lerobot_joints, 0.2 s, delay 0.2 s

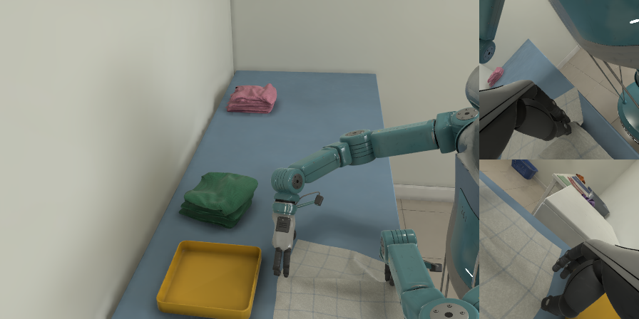R joints 77 24 -69 73 87 -62 -35, 583 -59 59, 0 0 -100, 26 96 0, 46, tips 14 15 124, 24 77 127, 3 76 127. L joints 92 33 -101 126 82 -45 -10, 317 5 62, 0 0 -100, 21 98 0, 0, tips 15 -38 125, 21 -49 125, 4 -49 126. Torso joints 250. Base. Camera 659 904 966, 3 -86 -52, -100 -1 -4
{"right_j1.pos": 77.5, "right_j2.pos": 24.0, "right_j3.pos": -69.5, "right_j4.pos": 72.5, "right_j5.pos": 87.4, "right_j6.pos": -62.1, "right_j7.pos": -35.1, "right_grip.pos": 48, "right_thumb_x.pos": 13.5, "right_thumb_y.pos": 15.0, "right_thumb_z.pos": 123.9, "right_index_x.pos": 23.6, "right_index_y.pos": 76.8, "right_index_z.pos": 127.5, "right_middle_x.pos": 2.5, "right_middle_y.pos": 76.1, "right_middle_z.pos": 126.6, "left_j1.pos": 92.4, "left_j2.pos": 32.6, "left_j3.pos": -101.3, "left_j4.pos": 125.7, "left_j5.pos": 81.5, "left_j6.pos": -45.0, "left_j7.pos": -10.0, "left_grip.pos": 0, "left_thumb_x.pos": 15.0, "left_thumb_y.pos": -37.9, "left_thumb_z.pos": 125.4, "left_index_x.pos": 21.1, "left_index_y.pos": -49.3, "left_index_z.pos": 125.3, "left_middle_x.pos": 4.1, "left_middle_y.pos": -49.1, "left_middle_z.pos": 126.1, "t1.pos": 250.1, "forward.pos": 0.0, "left.pos": 0.0, "turn_left.pos": 0.0}

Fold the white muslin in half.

{"right_j1.pos": 76.3, "right_j2.pos": 24.8, "right_j3.pos": -69.7, "right_j4.pos": 74.1, "right_j5.pos": 86.4, "right_j6.pos": -61.1, "right_j7.pos": -34.1, "right_grip.pos": 54, "right_thumb_x.pos": 14.4, "right_thumb_y.pos": 12.1, "right_thumb_z.pos": 123.7, "right_index_x.pos": 21.6, "right_index_y.pos": 80.8, "right_index_z.pos": 125.5, "right_middle_x.pos": 3.8, "right_middle_y.pos": 80.6, "right_middle_z.pos": 126.3, "left_j1.pos": 92.4, "left_j2.pos": 32.6, "left_j3.pos": -101.3, "left_j4.pos": 125.7, "left_j5.pos": 81.5, "left_j6.pos": -45.0, "left_j7.pos": -10.0, "left_grip.pos": 0, "left_thumb_x.pos": 19.8, "left_thumb_y.pos": -76.3, "left_thumb_z.pos": 105.1, "left_index_x.pos": 18.1, "left_index_y.pos": -24.6, "left_index_z.pos": 112.4, "left_middle_x.pos": 5.0, "left_middle_y.pos": -35.7, "left_middle_z.pos": 117.7, "t1.pos": 250.1, "forward.pos": 0.1, "left.pos": -0.1, "turn_left.pos": 0.0}
